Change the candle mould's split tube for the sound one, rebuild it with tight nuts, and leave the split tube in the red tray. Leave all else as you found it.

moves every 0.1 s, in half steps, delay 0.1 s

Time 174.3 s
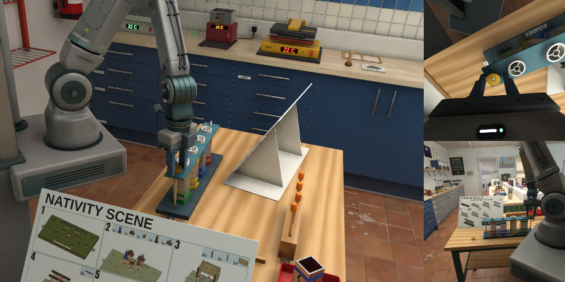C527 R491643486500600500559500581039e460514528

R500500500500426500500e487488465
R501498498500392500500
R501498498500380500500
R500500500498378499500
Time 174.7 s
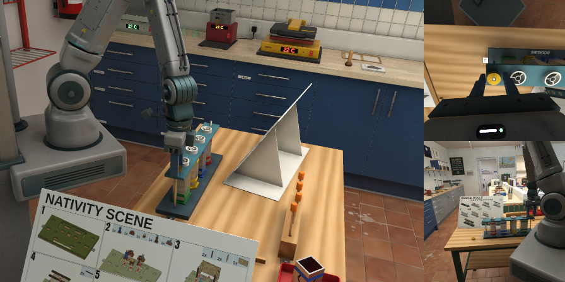C527 R491643485500600500494500600039e457511520

R499500502498378499500
R500498500500378500500
R500500500500378500500
R500500500500378500500
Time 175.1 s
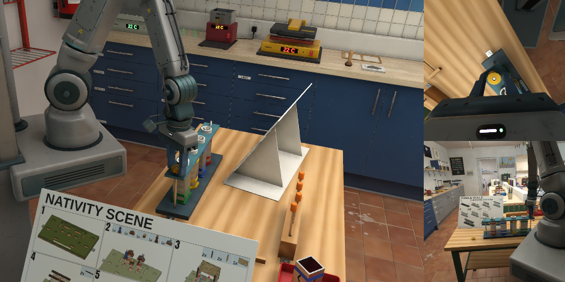C527 R491643486500600500425500566039e454510515

R498500499500378500500
R498498499500378500500
R500500500500378500500
R500500500498380499500
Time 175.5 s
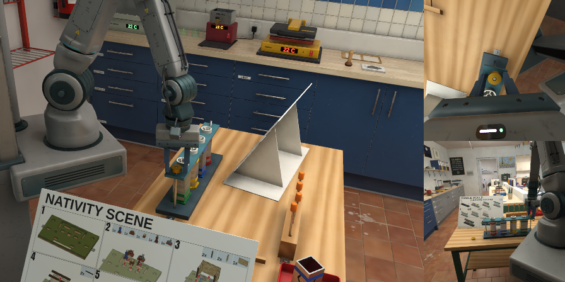C527 R491643486500600500402500482039e452509509

R500500500498380499500
R500500500500378500500
R500500500500378500500
R501500498500378500500
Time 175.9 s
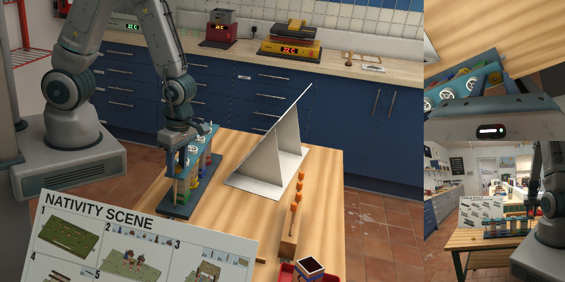C527 R491643486500600500452500412039e450508504

R500500500498378499500
R500500500498378499500e489500472
R500498500498378501500
R498498499498380501500
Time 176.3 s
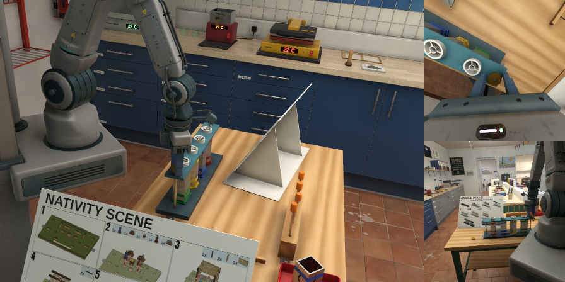C527 R491643486500600500539500408039e448508499

R500500500500380500500
R500502500500378500500
R501500498500378500500
R500500500500378500500
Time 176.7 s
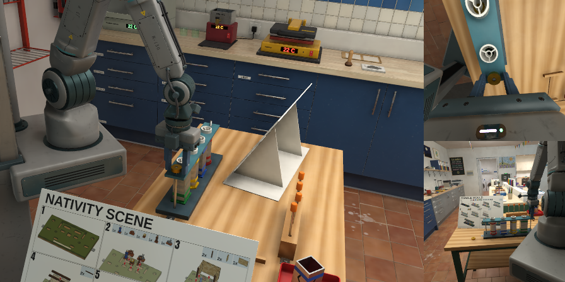C527 R491643486500600500599500484039e446509492

R500500500498378499500
R500500500498378499500
R498500499500378500500
R498500499500406500500
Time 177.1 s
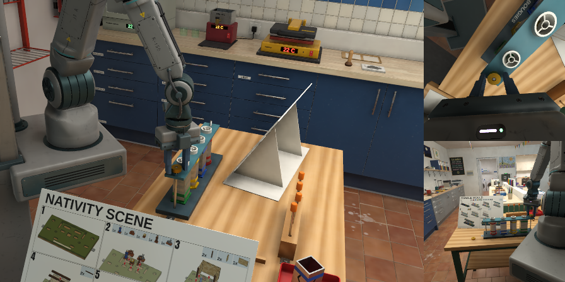C527 R491643486500600500581500558039e444509488

R500500500500454500500e495504482
R501500502500488500461
hold
R500500500
